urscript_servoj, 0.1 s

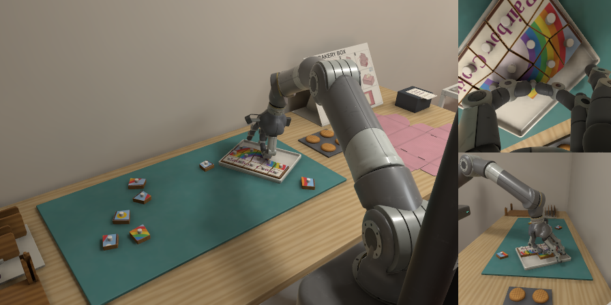R joints 25 60 -1 58 -5 65 -24, 767 -281 40, 19 9 -98, 89 -43 14, 5, tips 0 -17 158, 30 95 176, 0 11 160, -30 94 176. Torso joints 769. Base. Camera -216 596 806, 70 -51 -51, -59 -81 0
servoj([0.4291, 1.0402, -0.0149, 1.0088, -0.0951, 1.1286, -0.4142])
rq_move(247)
set_thumb([0.000, -0.017, 0.158])
set_index([0.030, 0.095, 0.176])
set_middle([0.000, 0.011, 0.160])
set_ring([-0.030, 0.094, 0.176])
set_torso([0.769])
set_base([0.000, 0.000, 0.0000])

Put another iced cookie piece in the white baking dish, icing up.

servoj([0.4289, 1.0299, -0.0140, 1.0312, -0.0879, 1.1003, -0.4082])
rq_move(244)
set_thumb([0.000, -0.019, 0.158])
set_middle([0.000, 0.013, 0.160])
set_base([0.000, 0.000, -0.0001])
